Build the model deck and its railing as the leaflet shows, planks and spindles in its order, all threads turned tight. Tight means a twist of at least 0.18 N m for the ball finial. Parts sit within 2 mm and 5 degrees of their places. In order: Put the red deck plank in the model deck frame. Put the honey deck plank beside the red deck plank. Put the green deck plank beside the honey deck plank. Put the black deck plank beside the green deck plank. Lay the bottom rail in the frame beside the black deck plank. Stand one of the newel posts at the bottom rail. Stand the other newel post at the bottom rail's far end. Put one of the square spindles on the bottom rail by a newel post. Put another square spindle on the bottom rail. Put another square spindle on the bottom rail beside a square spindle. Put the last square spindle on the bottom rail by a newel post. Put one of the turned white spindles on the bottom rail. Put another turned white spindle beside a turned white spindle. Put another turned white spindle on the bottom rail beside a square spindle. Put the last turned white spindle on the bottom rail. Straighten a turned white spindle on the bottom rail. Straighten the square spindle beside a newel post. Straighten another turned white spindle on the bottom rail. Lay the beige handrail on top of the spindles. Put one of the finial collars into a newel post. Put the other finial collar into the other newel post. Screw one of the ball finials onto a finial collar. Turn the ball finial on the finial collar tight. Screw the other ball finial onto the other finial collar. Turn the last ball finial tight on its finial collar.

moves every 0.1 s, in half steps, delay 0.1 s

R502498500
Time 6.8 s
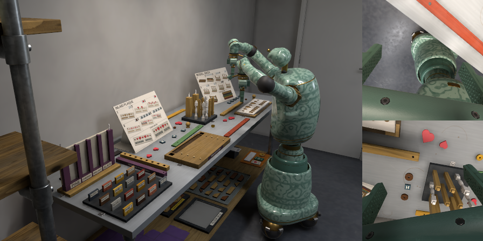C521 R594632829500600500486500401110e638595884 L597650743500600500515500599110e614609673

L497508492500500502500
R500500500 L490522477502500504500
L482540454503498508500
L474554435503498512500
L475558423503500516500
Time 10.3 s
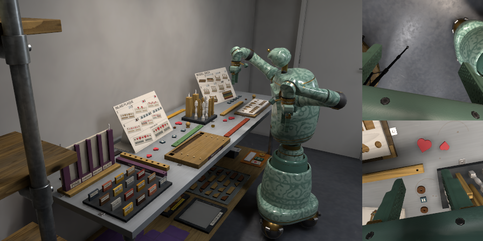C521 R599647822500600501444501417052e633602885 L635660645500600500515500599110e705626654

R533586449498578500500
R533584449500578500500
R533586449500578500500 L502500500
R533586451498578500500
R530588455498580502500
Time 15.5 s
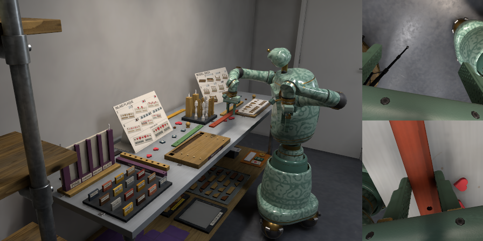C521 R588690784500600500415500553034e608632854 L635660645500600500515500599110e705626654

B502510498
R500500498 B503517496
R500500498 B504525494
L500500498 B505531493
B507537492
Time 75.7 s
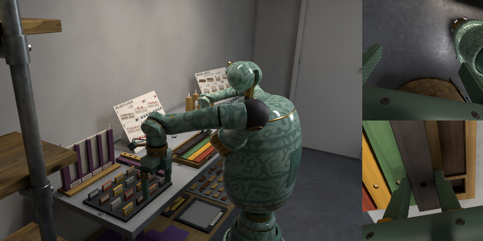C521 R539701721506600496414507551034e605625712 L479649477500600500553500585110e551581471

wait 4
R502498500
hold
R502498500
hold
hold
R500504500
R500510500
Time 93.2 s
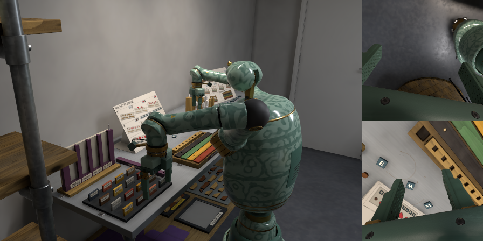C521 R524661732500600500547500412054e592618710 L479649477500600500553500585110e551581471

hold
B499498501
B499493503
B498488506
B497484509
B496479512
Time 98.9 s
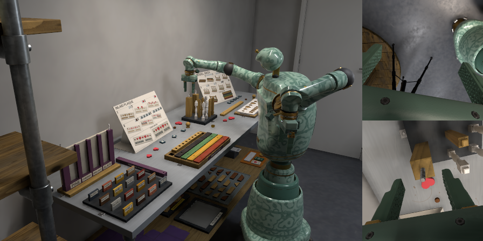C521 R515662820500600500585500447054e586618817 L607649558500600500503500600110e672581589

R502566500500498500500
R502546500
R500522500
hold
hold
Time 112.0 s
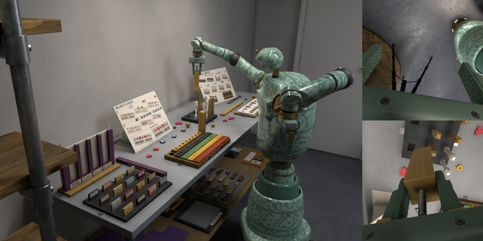C521 R528626819499600501600501491036e595600818 L607649558500600500503500600110e672581589

R499458396498470498500e493462471
R499466394498472500500e491466471
R500472392498470500500
R500480390498472500500
R500484388498474500500
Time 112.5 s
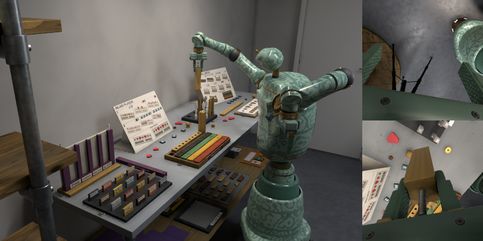C521 R529616790500600500598500520036e593591810 L607649558500600500503500600110e672581589

R500490388500474500500
R500494388500476500500
R500496388498476500500
R500500388498476500500
R500502390498476500500
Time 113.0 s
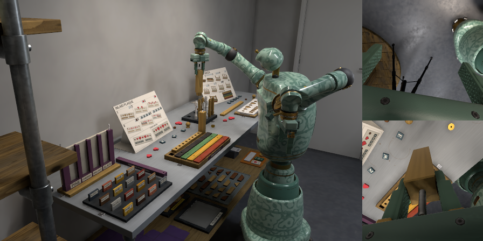C521 R530614759500600500591500542036e585588799 L607649558500600500503500600110e672581589

R500506388500476500500
R498508387500474502500
R500512388498474502500
R500516390498474500500
R500520392498472500500
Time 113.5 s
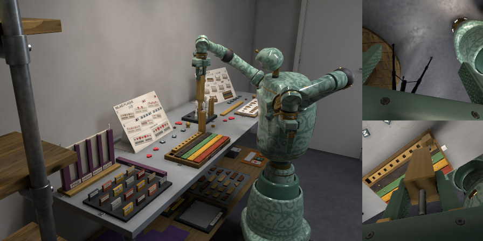C521 R530617729500600501578500562036e575588782 L607649558500600500503500600110e672581589

R500528392498472500500e467522425
R499534394498470502500
R499544398498470500500
R501554404500468500500
R500566414500468502500
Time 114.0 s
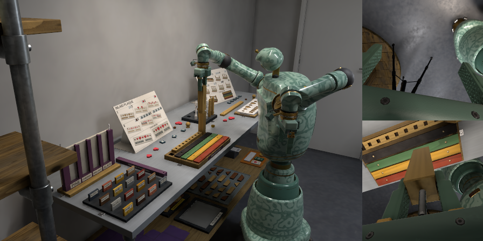C521 R531626700501600500558499582036e568593761 L607649558500600500503500600110e672581589

R501578424498468502500
R499590444498468500500
R499594462498472500500
R500578478498480500500
R501554490500486500500
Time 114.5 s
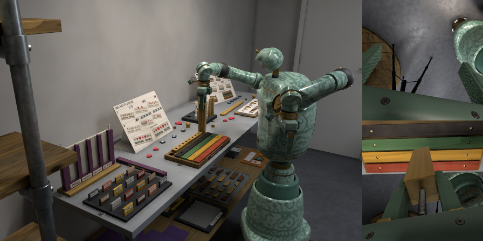C521 R531649684500600500533500595036e563605748 L607649558500600500503500600110e672581589

R502526498
hold
R500500502498500502500
hold
R500498502500500500500
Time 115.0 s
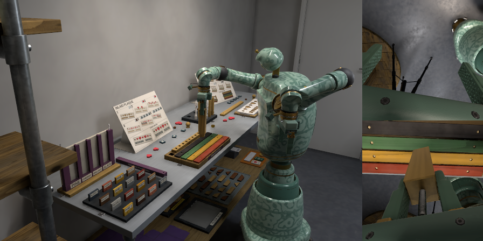C521 R531655684499600499528501596036e561610749 L607649558500600500503500600110e672581589

hold
hold
hold
B503506496
B507517489
B512528482
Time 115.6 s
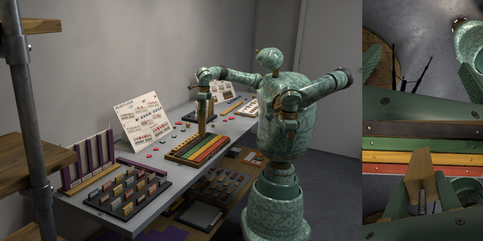C521 R531654684500600500529501596036e561610748 L606648558499600500504500600110e671581588

B517538475
R498500496 B521546469
B523552465
B525555463
B526557462
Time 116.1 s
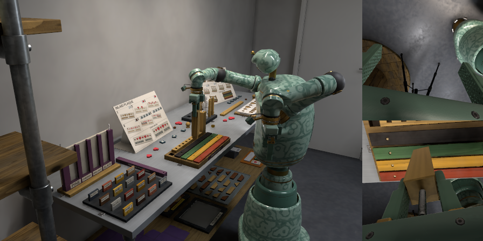C521 R519655675500600500538500592036e556610736 L581649542500600500514500599110e650581565

B525556463
B523552466
B520545471
B517537475
B512526482
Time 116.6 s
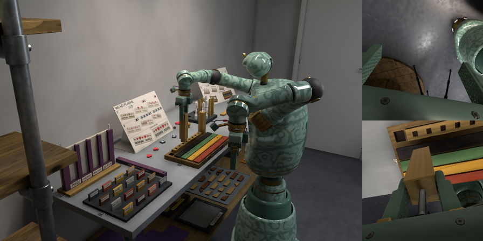C521 R502655665500600500550500587036e548610721 L546649524500600500527500596110e618581539

B506515490
hold
hold
hold
hold
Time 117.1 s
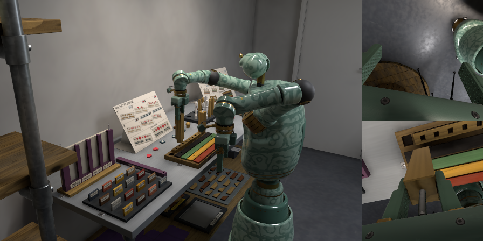C521 R498654663500600500553500585036e545610717 L537649521500600500530500595110e609581534

hold
hold
hold
hold
hold
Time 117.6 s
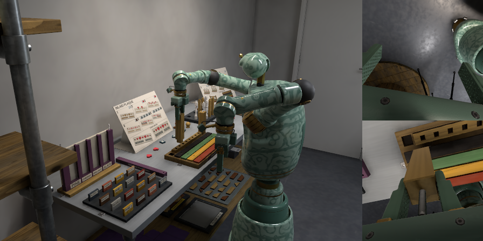C521 R498655663500600500553500585036e545610717 L537649521500600500530500595110e609581534

R483498492
R463502487
R452520480502500502500
R450540479502498502500
R467546487
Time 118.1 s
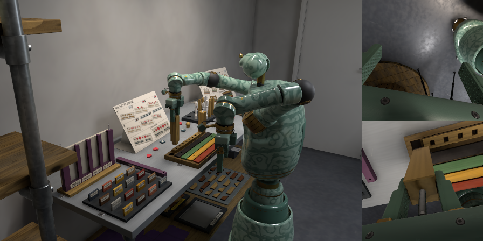C521 R490658659500600500553500585036e544611709 L537649521500600500530500595110e609581534

R488538495
R500522500
hold
hold
hold
hold
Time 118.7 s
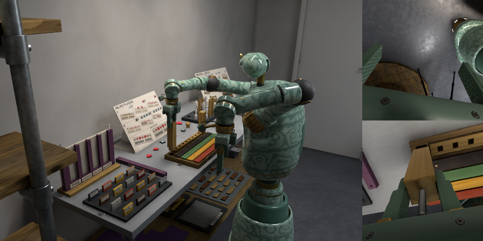C521 R487665658499600500552500585036e543616704 L537649521500600500530500595110e609581534

R500514500
R498530498
R498532498
R500524498
R502520500
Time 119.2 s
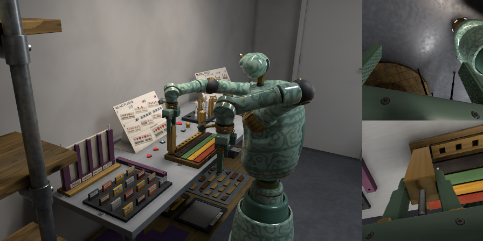C521 R487671658499600500552500585036e542619704 L537649521500600500530500595110e609581534

R502520500
R502520500
R502518500
R500512500
hold
